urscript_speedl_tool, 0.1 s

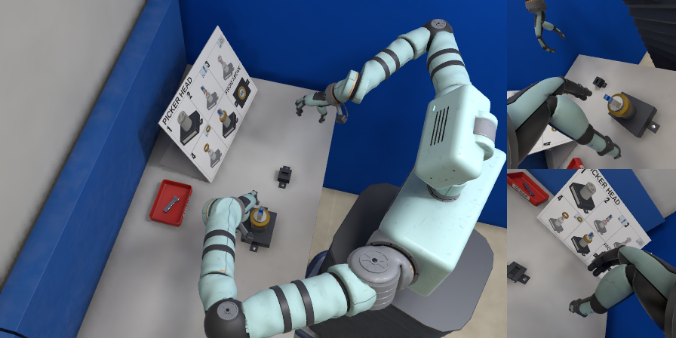R 204 1170 840, 0 100 0, -91 0 41, 54, tips 13 6 104, 18 72 105, 4 72 106. L 15 1193 524, 0 100 0, -51 -1 -86, 81, tips 13 11 103, 18 -88 105, 4 -90 105. Base. Camera 1397, 2 87 49, 100 -3 0

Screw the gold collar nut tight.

speedl(in_tool([0.000, 0.000, 0.000, 0.00, 0.00, 0.00]), a=5) # right
rq_move(83) # right
set_thumb([0.000, 0.000, 0.000]) # right
set_index([0.000, 0.000, 0.000]) # right
set_middle([0.000, 0.000, 0.000]) # right
speedl(in_tool([-0.055, 0.119, -0.038, -0.01, 0.01, -1.53]), a=5) # left
rq_move(0) # left
set_thumb([0.000, 0.000, 0.000]) # left
set_index([0.000, 0.000, 0.000]) # left
set_middle([0.000, 0.000, 0.000]) # left
set_base([0.000, 0.000, 0.00])
